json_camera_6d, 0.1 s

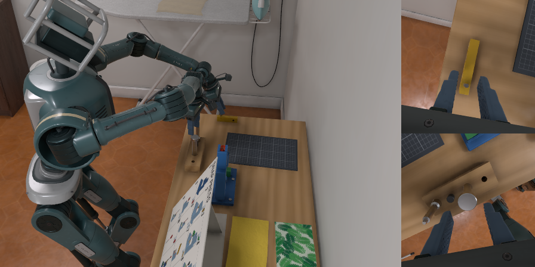R -26 -21 1677, -1 79 61, -37 57 -74, 45. L 96 -107 1960, 41 76 51, -13 60 -79, 29. Base. Camera 1173, 1 -79 -61
{"right": {"position": [-0.026, -0.021, 1.677], "rotation": [0.928, 0.234, -0.290, -0.373, 0.565, -0.736], "gripper": 0.045}, "left": {"position": [0.096, -0.107, 1.960], "rotation": [0.904, -0.255, -0.344, -0.131, 0.599, -0.790], "gripper": 0.029}, "base": [0.000, 0.000, 0.000]}

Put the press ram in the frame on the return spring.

{"right": {"position": [-0.024, -0.018, 1.679], "rotation": [0.928, 0.234, -0.290, -0.373, 0.565, -0.736], "gripper": 0.045}, "left": {"position": [0.096, -0.107, 1.959], "rotation": [0.904, -0.255, -0.344, -0.132, 0.599, -0.790], "gripper": 0.029}, "base": [0.000, 0.000, 0.000]}
